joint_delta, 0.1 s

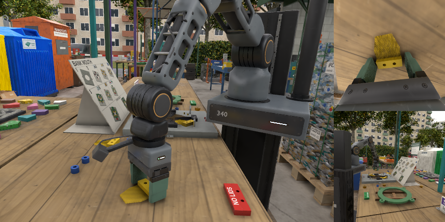R joints 11 54 94 0 32 12, 537 -96 15, 1 0 -100, -40 -92 -1, 70. Torso joints 589. Base. Camera 884 152 302, -83 -49 -26, -52 85 3

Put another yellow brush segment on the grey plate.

R500500500500500500476 B500500500
